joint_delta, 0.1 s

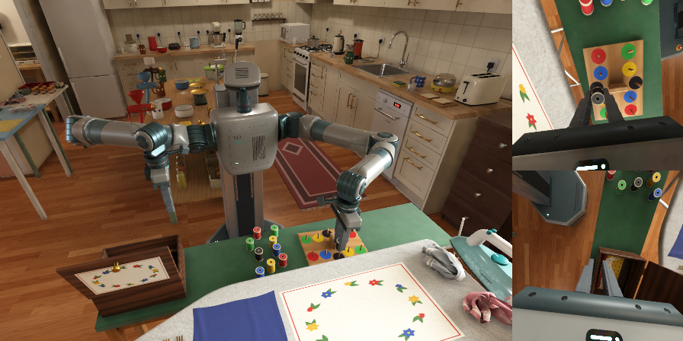R joints 143 63 -121 119 -63 94 -40, 455 -367 1036, 0 1 -100, 100 1 0, 20. L joints 94 34 -89 93 93 -94 -39, 647 183 877, 0 1 -100, -99 13 0, 27. Torso joints 574. Base. Camera 1237 -273 1633, -81 22 -54, 28 96 -3

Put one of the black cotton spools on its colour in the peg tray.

R497501498503497497501500 L496499498497496504498496 T504 B500500500
